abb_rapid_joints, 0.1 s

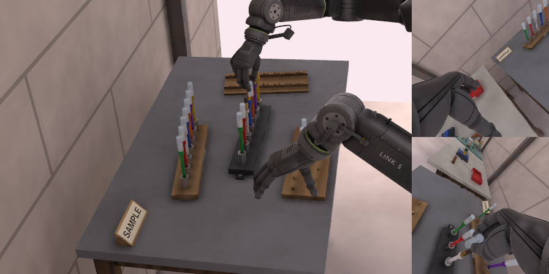R joints 70 45 -62 100 87 -67 -14, 537 -112 1016, 3 3 -100, 45 89 4, 5, tips 13 29 103, 20 50 105, 6 44 104, -8 35 48, -18 34 43. L joints -66 73 94 125 88 -81 18, 364 437 1117, 0 0 -100, -100 0 0, 81, tips 13 10 103, 18 -89 104, 3 -90 105, -11 -90 102, -24 -88 86. Torso joints 725. Base. Camera 217 1435 1929, 23 -80 -56, -97 -22 -9
T_ROB_R: MoveAbsJ [70.0,44.9,-62.3,100.0,86.7,-66.8,-14.2], vmax, fine, tool0;
T_ROB_R: g_MoveTo 5.4;
T_ROB_R: Set_thumb [12.9,28.8,103.5];
T_ROB_R: Set_index [20.3,49.5,105.3];
T_ROB_R: Set_middle [5.5,44.0,104.4];
T_ROB_R: Set_ring [-8.2,34.7,47.9];
T_ROB_R: Set_little [-18.2,34.1,43.1];
T_ROB_L: MoveAbsJ [-66.0,72.8,93.8,125.2,88.2,-80.8,18.3], vmax, fine, tool0;
T_ROB_L: g_MoveTo 80.6;
T_ROB_L: Set_thumb [12.6,10.4,103.3];
T_ROB_L: Set_index [17.7,-89.1,104.2];
T_ROB_L: Set_middle [3.4,-89.6,105.2];
T_ROB_L: Set_ring [-10.5,-90.1,102.1];
T_ROB_L: Set_little [-23.6,-87.9,85.7];
Set_torso [725.3];
Set_base [0.0,0.0,0.0];

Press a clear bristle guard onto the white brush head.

T_ROB_R: MoveAbsJ [69.8,44.3,-61.8,96.1,87.9,-66.7,-18.5], vmax, fine, tool0;
T_ROB_R: g_MoveTo 0.0;
T_ROB_R: Set_thumb [14.4,43.2,98.2];
T_ROB_R: Set_index [17.9,38.4,101.1];
T_ROB_R: Set_middle [4.7,39.1,101.8];
T_ROB_R: Set_ring [-8.2,35.7,47.0];
T_ROB_R: Set_little [-18.2,35.1,43.1];
Set_base [0.0,-0.1,0.0];
